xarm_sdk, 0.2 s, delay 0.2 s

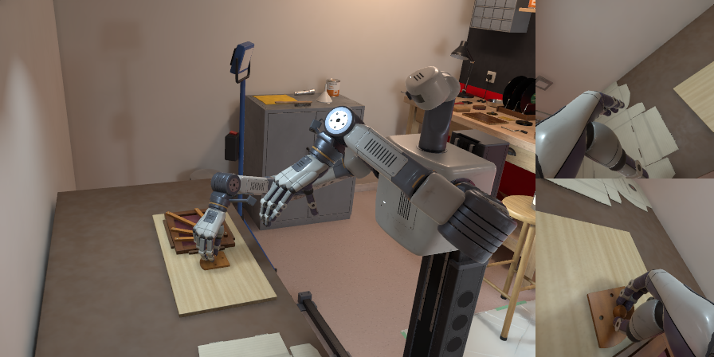R 605 -227 884, 0 0 -100, 71 70 0, 17, tips 15 31 125, 24 63 125, 6 62 125, -10 40 64, -21 39 58. L 519 141 1193, 0 0 -100, -100 0 0, 96, tips 15 12 123, 21 -106 124, 4 -106 125, -13 -107 122, -28 -104 102. Base. Camera 893 979 1651, -33 -86 -38, -94 34 4
right.set_servo_cartesian([604.6, -227.3, 884.1, -179.8, -0.1, 134.7])
right.set_gripper_position(146)
right.move_thumb(14.9, 30.6, 124.6)
right.move_index(23.9, 62.5, 125.4)
right.move_middle(6.0, 61.7, 125.4)
right.move_ring(-9.7, 40.4, 64.3)
right.move_little(-21.1, 39.3, 58.1)
left.set_servo_cartesian([519.4, 140.8, 1193.2, -180.0, 0.0, -90.0])
left.set_gripper_position(850)
left.move_thumb(15.1, 12.0, 123.1)
left.move_index(21.1, -105.7, 124.2)
left.move_middle(4.0, -106.2, 125.3)
left.move_ring(-12.6, -106.9, 121.5)
left.move_little(-28.2, -104.4, 102.2)
base.move(0.0, 0.0, 0.0)

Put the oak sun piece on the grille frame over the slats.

right.set_servo_cartesian([604.2, -228.8, 908.2, -179.9, -0.1, 134.7])
right.set_gripper_position(8)
right.move_thumb(15.9, 36.9, 123.7)
right.move_index(23.3, 60.2, 125.2)
right.move_middle(6.0, 59.2, 124.5)
right.move_ring(-9.6, 41.3, 61.1)
right.move_little(-21.0, 39.7, 55.9)
left.set_servo_cartesian([519.2, 140.5, 1193.2, -180.0, 0.0, -90.0])
base.move(0.0, 0.2, 0.0)
